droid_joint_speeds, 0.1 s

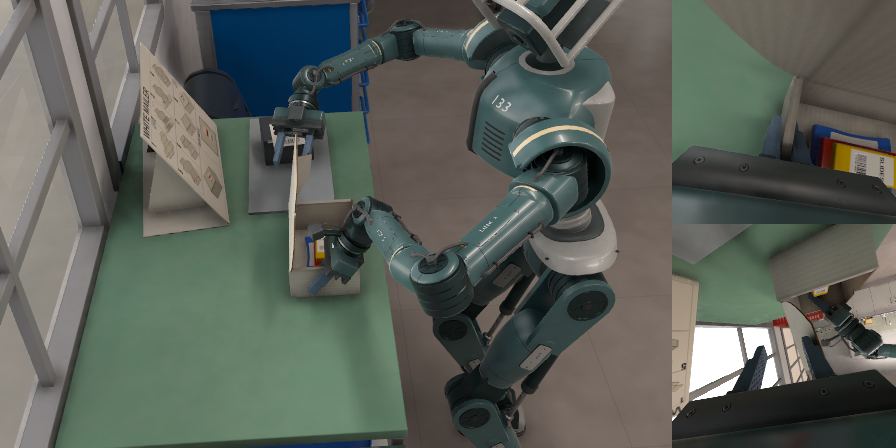R joints 63 53 -69 96 -54 43 -60, 524 -105 1007, 23 88 -40, -97 25 0, 49. L joints 79 44 -103 118 37 -71 88, 486 153 880, 58 0 -82, 0 -100 0, 9. Torso joints 402. Base. Camera 462 1377 2044, -2 -77 -64, -100 5 -3

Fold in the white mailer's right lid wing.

[0.08, -0.41, 0.01, -0.34, 0.05, 0.39, -0.25, 0.46, 0.00, 0.01, 0.00, 0.00, 0.00, 0.01, 0.00, 0.94, 0.000, 0.000, 0.000, 0.00]
